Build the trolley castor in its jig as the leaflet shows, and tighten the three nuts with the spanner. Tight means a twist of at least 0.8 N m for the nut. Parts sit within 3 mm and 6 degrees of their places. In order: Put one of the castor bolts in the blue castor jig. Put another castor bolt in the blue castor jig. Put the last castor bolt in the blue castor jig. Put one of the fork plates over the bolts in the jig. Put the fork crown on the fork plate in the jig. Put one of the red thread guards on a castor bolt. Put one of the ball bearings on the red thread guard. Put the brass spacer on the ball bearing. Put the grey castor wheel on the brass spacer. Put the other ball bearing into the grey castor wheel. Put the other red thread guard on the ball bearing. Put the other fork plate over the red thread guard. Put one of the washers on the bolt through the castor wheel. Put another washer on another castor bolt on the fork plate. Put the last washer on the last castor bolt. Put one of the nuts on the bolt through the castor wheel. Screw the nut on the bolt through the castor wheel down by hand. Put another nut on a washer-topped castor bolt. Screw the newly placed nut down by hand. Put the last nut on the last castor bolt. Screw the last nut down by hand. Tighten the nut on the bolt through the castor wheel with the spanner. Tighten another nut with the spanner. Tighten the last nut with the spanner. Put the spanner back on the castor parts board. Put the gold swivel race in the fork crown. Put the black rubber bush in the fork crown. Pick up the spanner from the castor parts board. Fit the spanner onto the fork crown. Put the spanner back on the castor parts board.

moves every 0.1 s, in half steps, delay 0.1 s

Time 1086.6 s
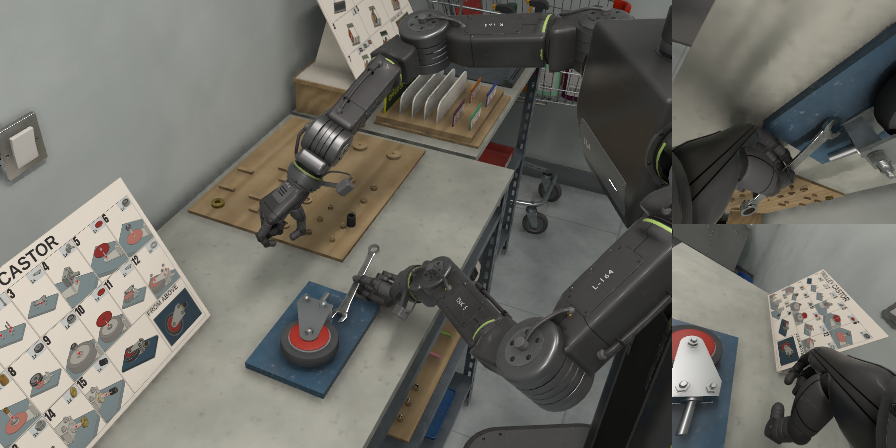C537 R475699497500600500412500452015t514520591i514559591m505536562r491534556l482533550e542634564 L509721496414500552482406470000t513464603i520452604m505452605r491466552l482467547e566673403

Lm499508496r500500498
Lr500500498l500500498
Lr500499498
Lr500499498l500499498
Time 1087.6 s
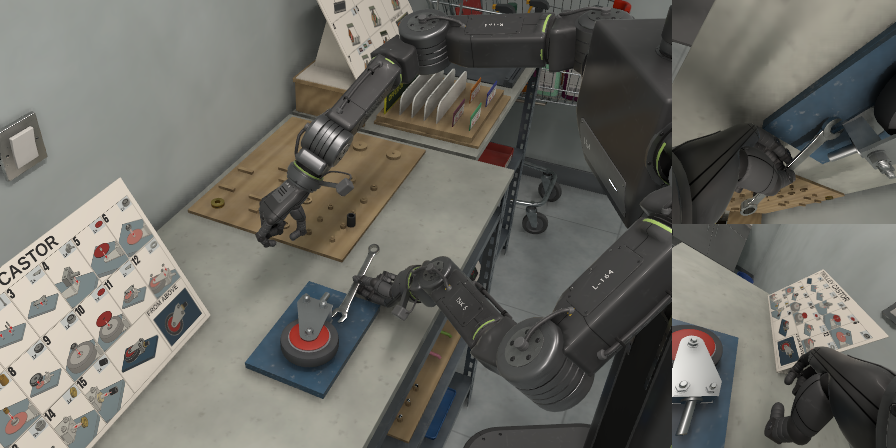C537 R475699497500600500412500452015t514520591i514559591m505536562r491534556l482533550e542634564 L509721496414500552482406470000t512464603i520452605m505452605r492464547l481465543e566673403

L505492506488504508500t501490496m500506497
L505492509485506510500
L505490506482508513500i499506498
L504490504481508514500t501491497m500505498
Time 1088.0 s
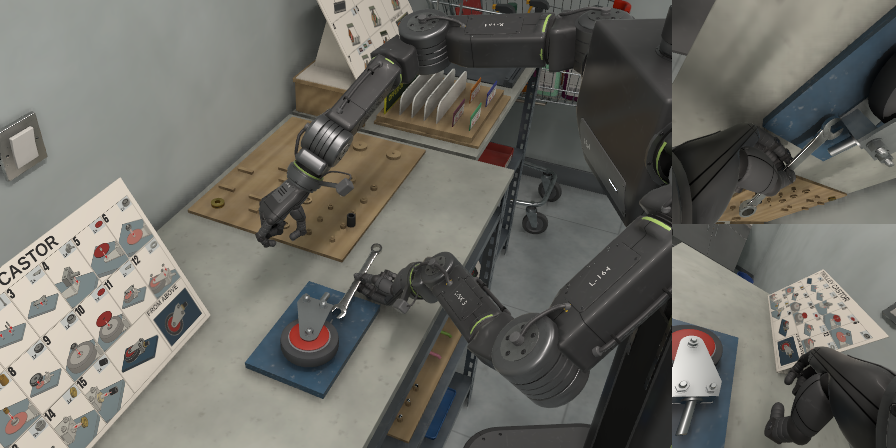C537 R475699497500600500412500452015t514520591i514559591m505536562r491534556l482533550e542634564 L510721497416499554486404477000t513464603i520452605m505452605r492464547l481465543e565672404

L503490500479508513500
L499490499479508513500
L499492496481508512500t500492497i499505498
L498494494482506513500t500493497m499504498
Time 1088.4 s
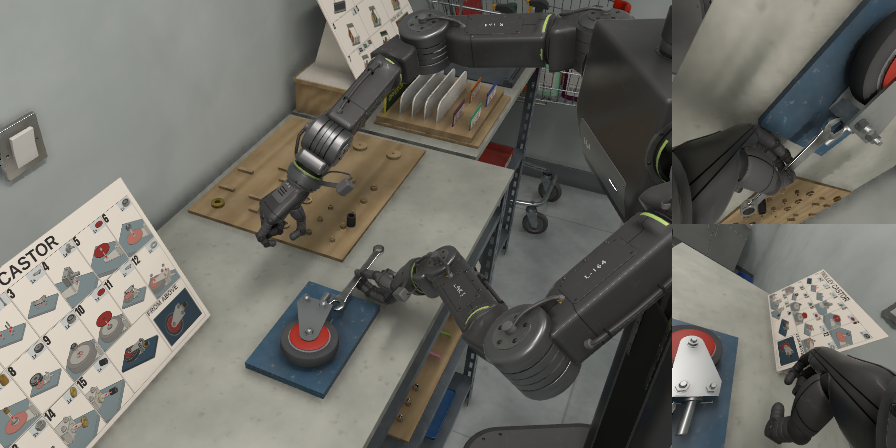C537 R475699497500600500412500452015t514520591i514559591m505536562r491534556l482533550e542634564 L510719497419500558493401490000t513464604i520452605m506452605r492464547l481465543e562669405

L499496493485506510500t500494497i499504498
L499496493488504508500t500495498i499504499m500504499
Lt500495498i499505499m500504499
L500498497497502503500t502490496i499505498m500505497
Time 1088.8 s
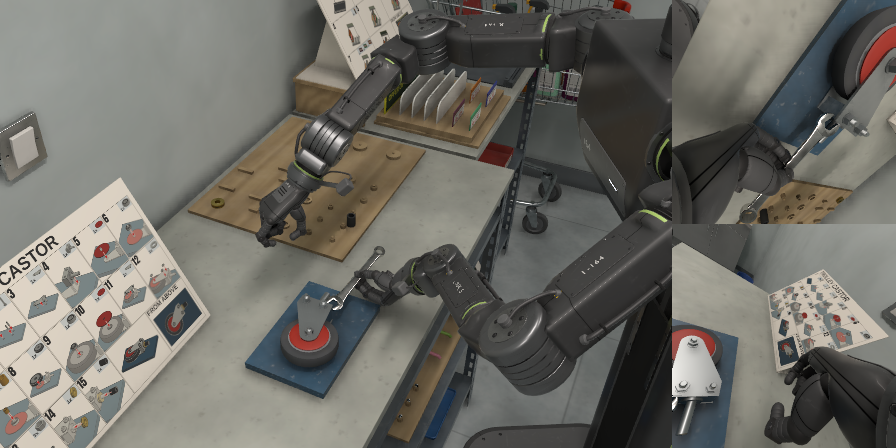C537 R475699497500600500412500452015t514520591i514559591m505536562r491534556l482533550e542634564 L509718497421500561499400498000t512461602i519453604m505454604r492464547l482465542e560667405

Lt502490496m500504497
Lt502492497i500504498m500504498
Lt501493497
L501498499t501493498m499505498
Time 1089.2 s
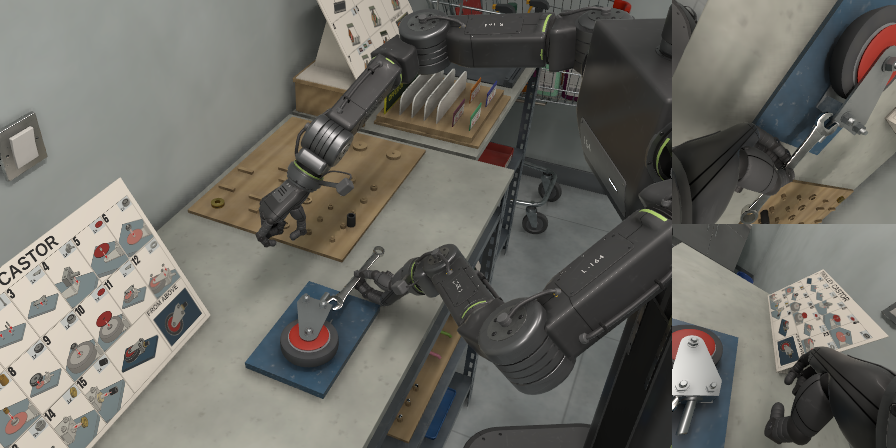C537 R475699497500600500412500452015t514520591i514559591m505536562r491534556l482533550e542634564 L509718497421500562500400500000t513462603i520452605m506452605r492464547l482465542e560667405

L503498500t501494498i499505499m499505498
L505498503t501494498i499504499m499504498
L507496505t501494498
L508496506t500495498m500503498
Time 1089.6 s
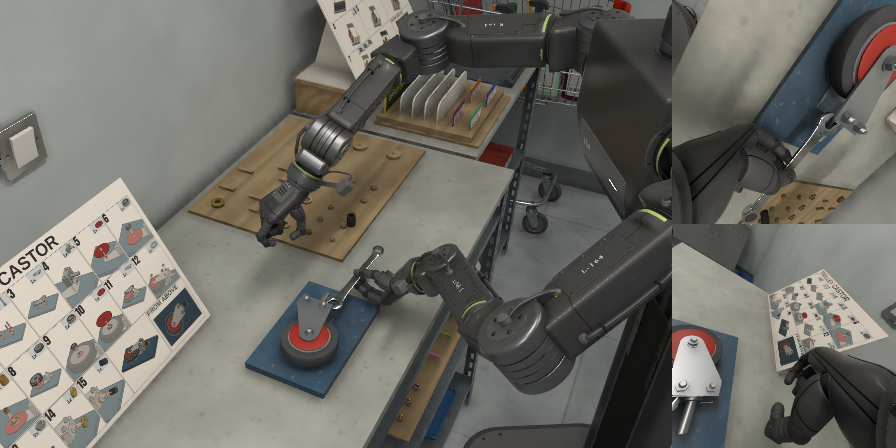C537 R475699497500600500412500452015t514520591i514559591m505536562r491534556l482533550e542634564 L510718497421500562500400500000t513463603i520451605m505452605r492464547l482465542e560667406

L505494503i500503499m500502499
L504492502t500498499l500501501
Lr500500501
Lt500496499i499502499
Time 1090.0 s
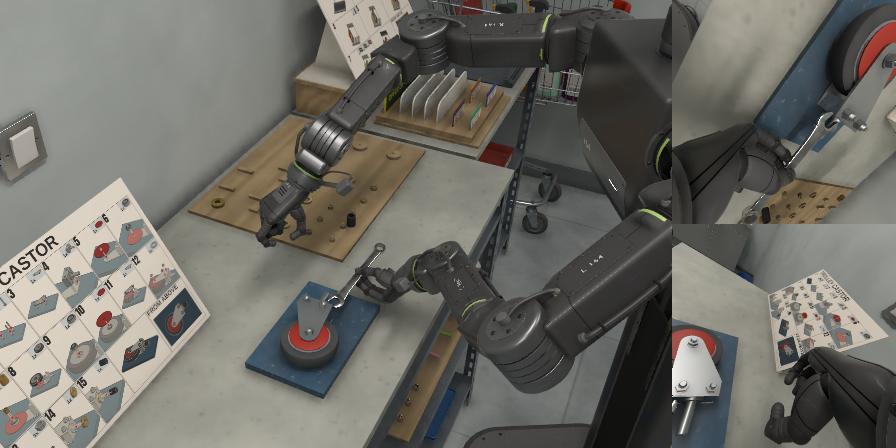C537 R475699497500600500412500452015t514520591i514559591m505536562r491534556l482533550e542634564 L510717498421500562500400500000t514463603i520452605m505453604r492464547l482465543e560667406

L501498499
hold
hold
L501496499493500498500
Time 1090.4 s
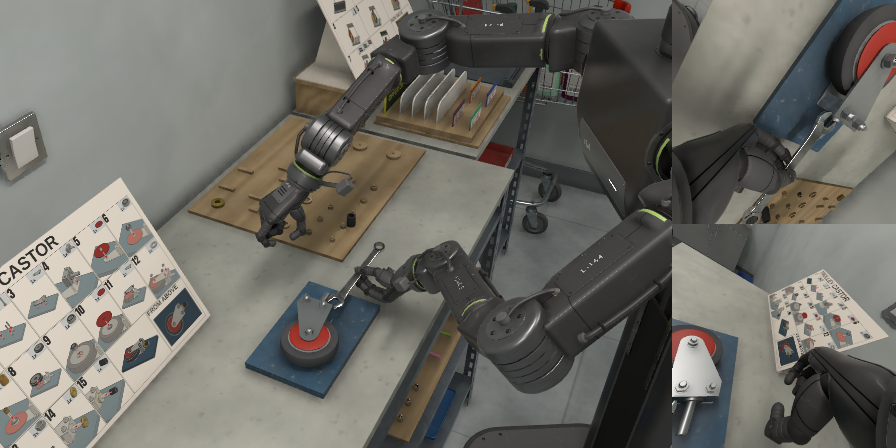C537 R475699497500600500412500452015t514520591i514559591m505536562r491534556l482533550e542634564 L510717497421500562500400500000t514464604i520450605m505452605r492464548l481466543e560666406

L500496500486500496500
L497496500479500494500
L494498500476500494500
L493500498476502494500
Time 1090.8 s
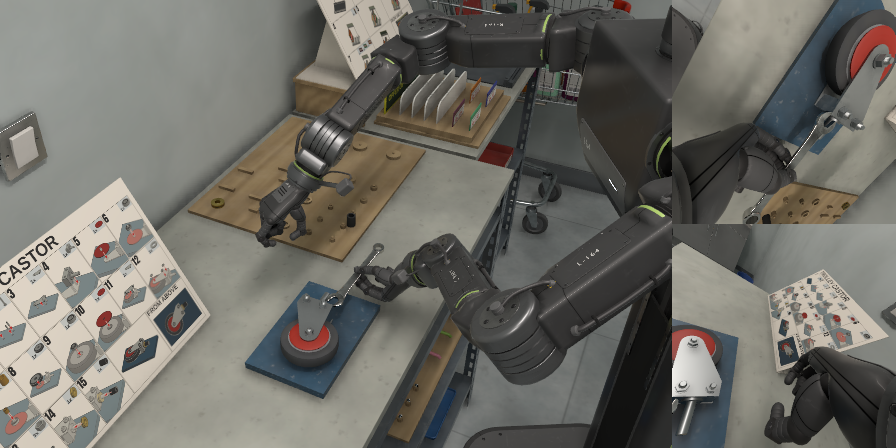C537 R475699497500600500412500452015t514520591i514559591m505536562r491534556l482533550e542634564 L510717497421507561497400508000t514463604i520451605m505453605r492464548l481466543e557664407

L493500498479502494500i500504499
L495500497486500496500t500498499
L497498497
Li499502500m500501500
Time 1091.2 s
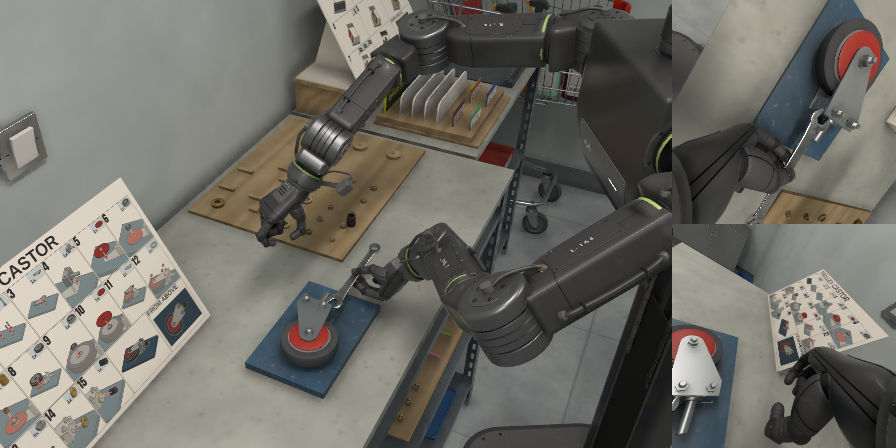C537 R475699497500600500412500452015t514520591i514559591m505536562r491534556l482533550e542634564 L508718497422517561494402519000t513463603i520452605m505454604r492464548l482466543e553660410

Ll501500501
Lm500501500r500501501
Lt500497499
Lt501498500m500501500l500500501
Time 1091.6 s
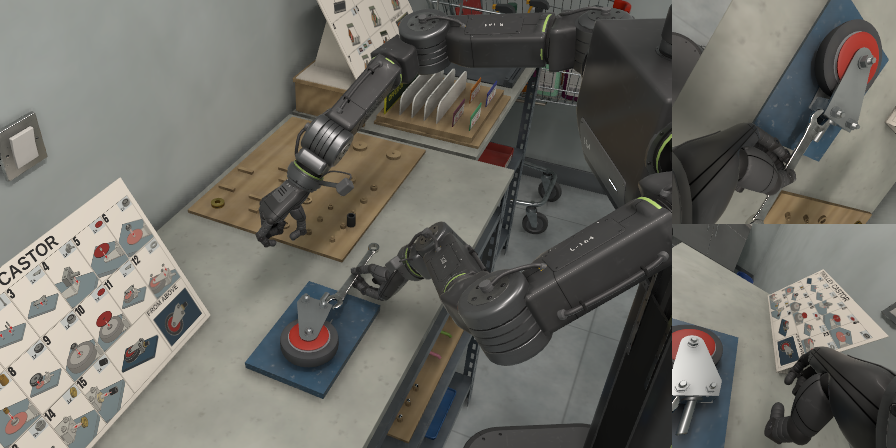C537 R475699497500600500412500452015t514520591i514559591m505536562r491534556l482533550e542634564 L508718497422517560494402520000t513464604i519450606m505453605r492465549l482466544e553659411

L501498499500500500500t500499500i500503499r500500501
L504498502i500502499m500500499r500500502l500501502
L508498506t500499499r500501502
L512500508i500502499r500501502l500501502
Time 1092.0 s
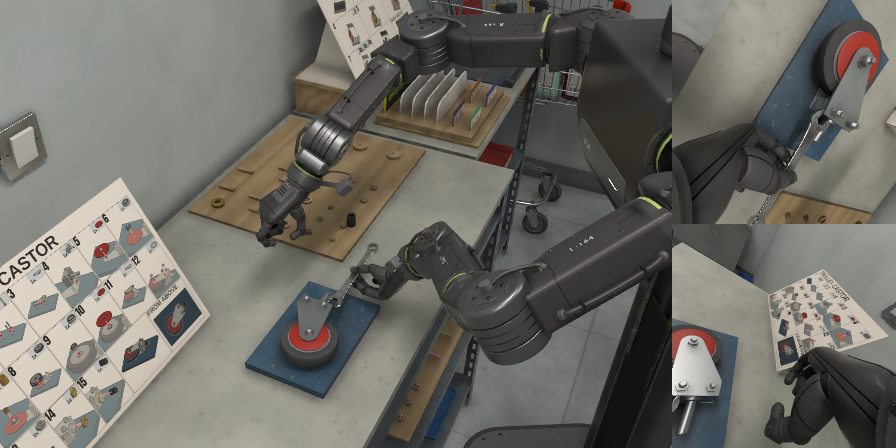C537 R475699497500600500412500452015t514520591i514559591m505536562r491534556l482533550e542634564 L508718497422517560494402520002t513466604i519450606m505452605r492465550l482466546e553659411

L512498508t500498499m500501500
L508496506496502501500t501494498i500503499m500503499
L505494503491504502500t501493498r500499499l500499499
L504492502490506504500r500500498l501499498
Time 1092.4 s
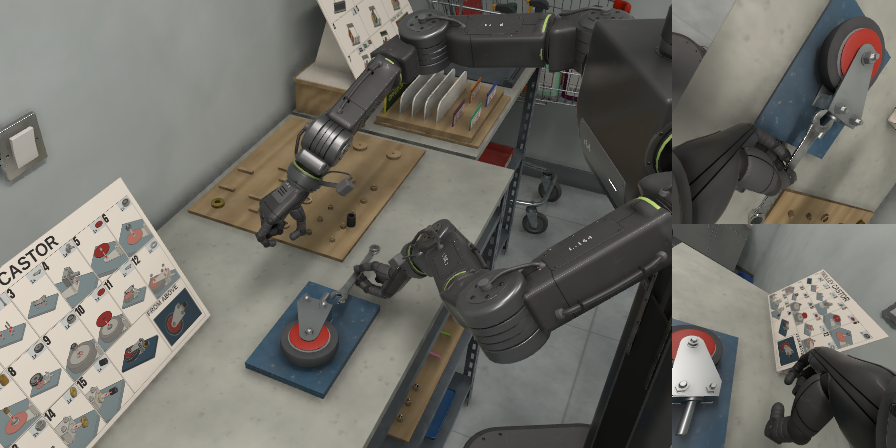C537 R475699497500600500412500452015t514520591i514559591m505536562r491534556l482533550e542634564 L510718499422518560494402521001t514465604i520450605m505452605r492466552l482467547e553660412

L503492500490506504500i499504499m500503499r500500498
L501492499r500500498l500499498
L501496499496502501500
hold
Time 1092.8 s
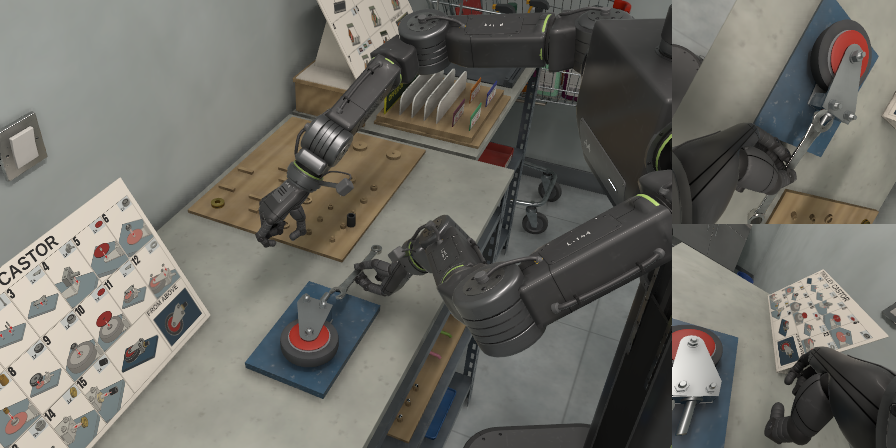C537 R475699497500600500412500452015t514520591i514559591m505536562r491534556l482533550e542634564 L510717499424520562497404527001t514464604i520450606m505452605r492465549l482466545e552658413

hold
L498498491504506499500t500496499r500499500
L495500486510514499500
L493502483i500503499
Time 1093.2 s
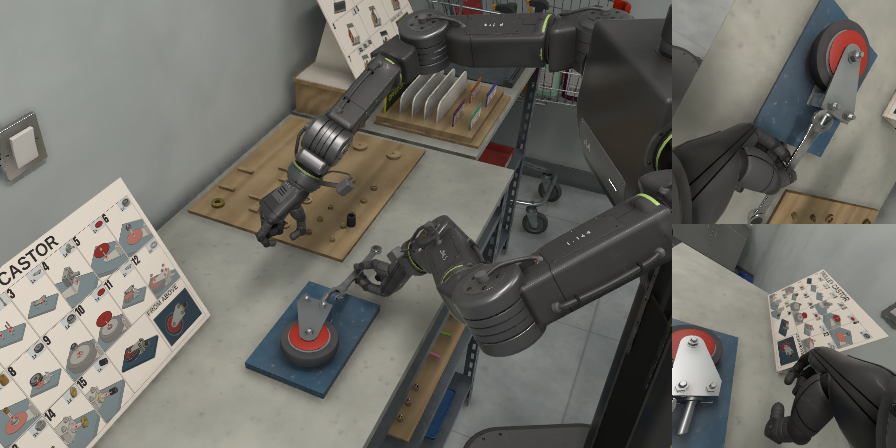C537 R475699497500600500412500452015t514520591i514559591m505536562r491534556l482533550e542634564 L509717498425519563497403526001t514465604i520450606m505452605r492465549l482465544e552657413

L491504487t500497499m500502499l500501501
Li500502499r500501501
Lt500498499m500501499r500501502l501501502
hold
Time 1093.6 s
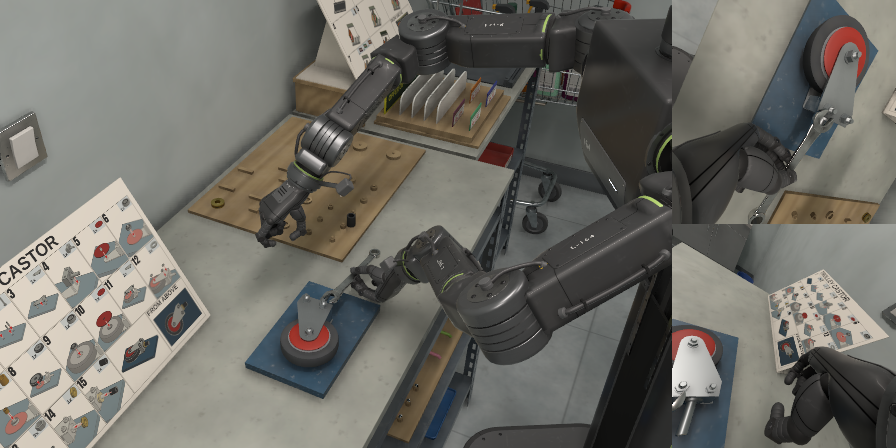C537 R475699497500600500412500452015t514520591i514559591m505536562r491534556l482533550e542634564 L508717497428517567498403523001t514465604i520450605m505452605r492465550l482466545e552657409

Lt501497499
Lt501494498i499503499m500503499
Li499504499r500500499l500499499
Lr500499498
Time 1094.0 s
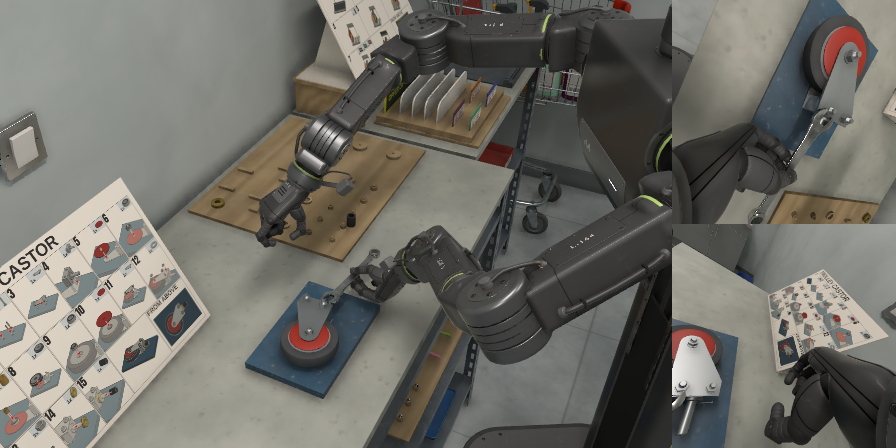C537 R475699497500600500412500452015t514520591i514559591m505536562r491534556l482533550e542634564 L508717497428517567498403523001t514465604i520450605m506452605r492465551l482466546e552657409

L501498499501502499500m499504499l500500498
L502500496506502500500l500500499
L500502494508502501500r499500499
L499502493508502501500
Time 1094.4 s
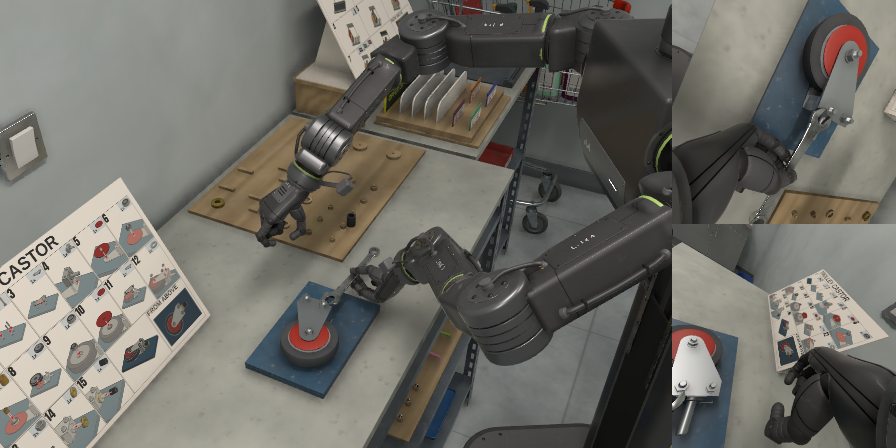C537 R475699497500600500412500452015t514520591i514559591m505536562r491534556l482533550e542634564 L508718496429516568498402521001t514465604i520450605m505452605r492464549l482466544e553657408

L498502494t500496499m500502499
L496502493i500503499
L496500493t500496499r500500501
L496500493t500497499i500502499l500500501
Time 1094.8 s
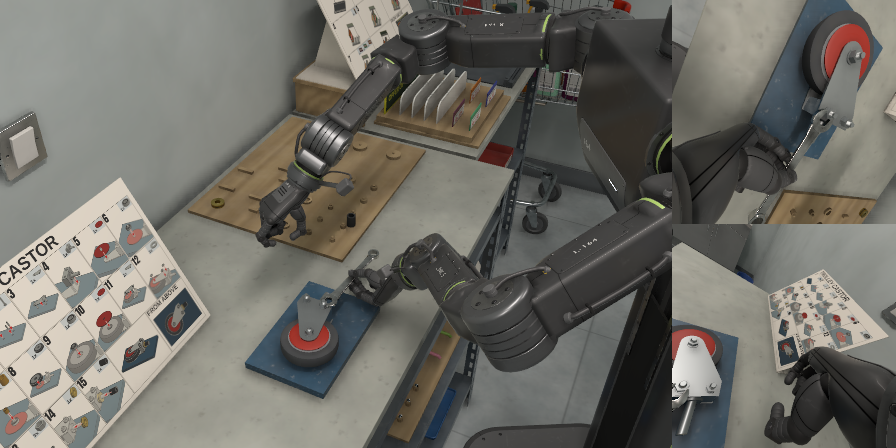C537 R475699497500600500412500452015t514520591i514559591m505536562r491534556l482533550e542634564 L507718495429514569498402518001t514465604i520450605m505452605r491465549l482466544e554657407

L496500493t500498499m500501499
L496500493r500501502l501501502
L495498494
L496498496t501494498i499503499m500503499
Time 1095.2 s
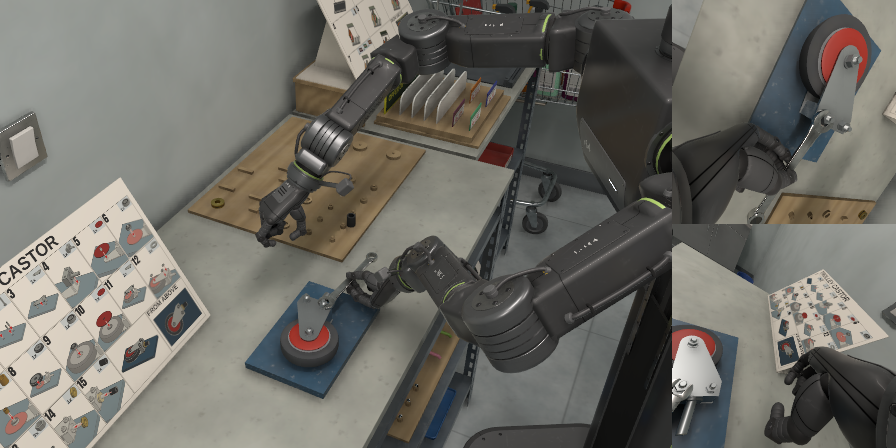C537 R475699497500600500412500452015t514520591i514559591m505536562r491534556l482533550e542634564 L506718494429514569498402518001t514465604i520450605m505452605r491465551l482466546e554657406

L496498496t501493498r500500499l500499499
Li499504499r500499498
Lm500504498l500499498
Lr500499498
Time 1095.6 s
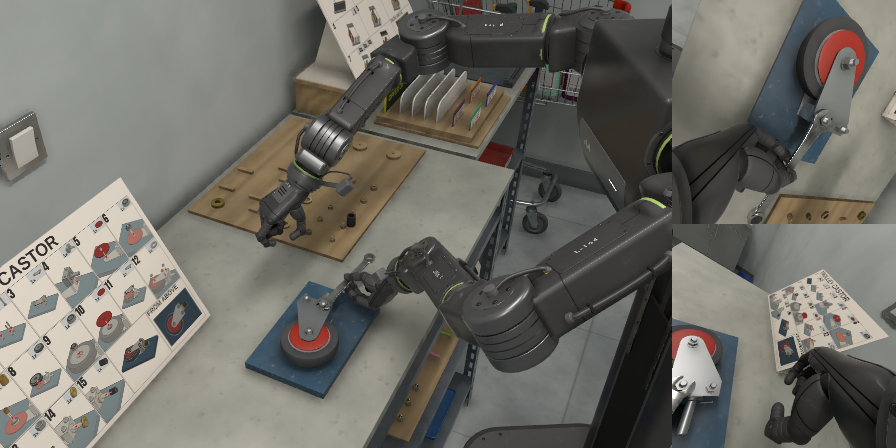C537 R475699497500600500412500452015t514520591i514559591m505536562r491534556l482533550e542634564 L505718494429514569498402518001t514464604i520450605m505452605r491465549l482466545e553657406

Lt500495498
Lt500496498i500503499m500503499
L501500499503498500500m500502499r500500501
L503502500510490502500l500500501
L504502502520480504500t501493498m500503499
L505504503525474504500t501491497i499504499m500504498r500500499l500500499
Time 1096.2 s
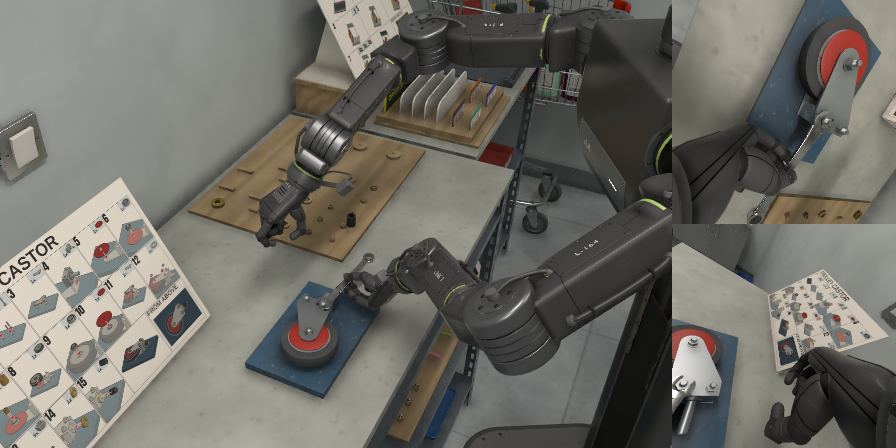C537 R475699497500600500412500452015t514520591i514559591m505536562r491534556l482533550e542634564 L505718494427512567498401515001t514465604i520451605m505452605r491464549l482466545e554658406

L505504503528472505500t501493498i499503499
L504502502520480504500t500498499i500501499m500501499r500500499l500500499
Lt500501500i500499500m499500500r500500501l500500501
L504498499504498502500t500502500i500498500m500499500
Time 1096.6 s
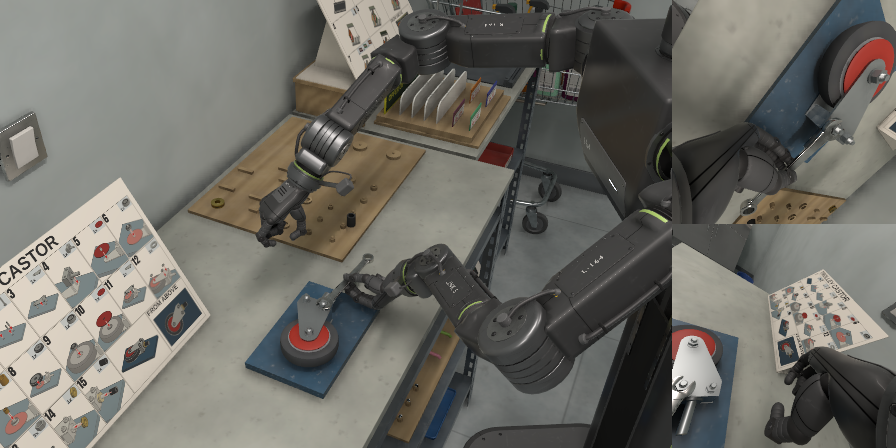C537 R475699497500600500412500452015t514520591i514559591m505536562r491534556l482533550e542634564 L505719494418501557499400501001t514465604i520451605m506451605r492465548l481466544e560667406

Lt500502500i500497500m500498500
Lt500502500
Li501500500m500499500
hold
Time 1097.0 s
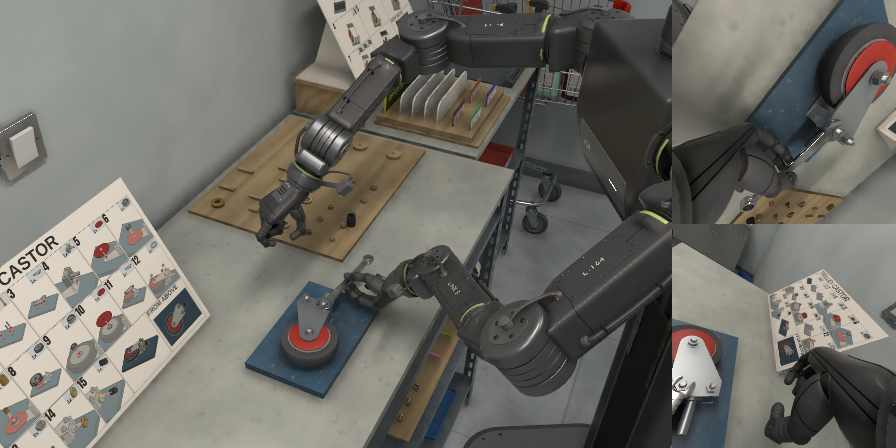C537 R475699497500600500412500452015t514520591i514559591m505536562r491534556l482533550e542634564 L505719494418500557500400500007t513468604i520448605m506448605r492465550l481466545e561668406

L501498501
L496496504500498500500i499501500
L490496506500494500500i499501500
L485496510500492500500m500501499
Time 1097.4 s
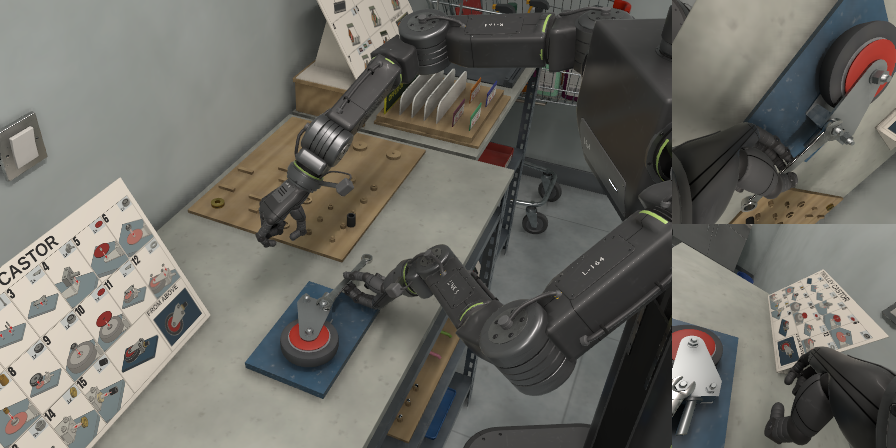C537 R475699497500600500412500452015t514520591i514559591m505536562r491534556l482533550e542634564 L505719494417500556500400500007t513468604i520449605m506448605r492465550l481466545e561668406

L484496512500490500500
L484496512500490500500
L488496511500492500500t499499500i500502500m500502500r500502506l501502505
L493500507t499497500i500505500m500504500
